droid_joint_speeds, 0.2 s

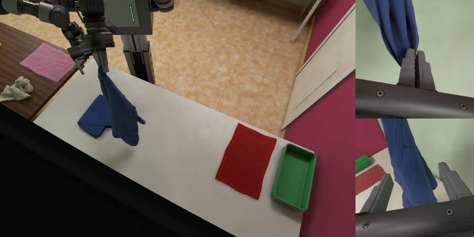R joints 125 28 -113 141 -48 -59 -14, 532 -80 568, 85 46 -26, 47 -88 0, 70. L joints 140 -3 -117 64 -72 19 119, 667 53 715, 65 6 -76, 45 78 44, 3. Torso joints 914. Base. Camera 1158 307 1272, -45 2 -89, 2 100 1

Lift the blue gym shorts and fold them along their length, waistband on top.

[-0.02, 0.02, 0.00, 0.01, 0.01, -0.02, -0.02, 0.37, 0.03, -0.12, -0.25, -0.27, 0.05, 0.52, 0.16, 0.98, 0.004, 0.000, 0.000, 0.00]
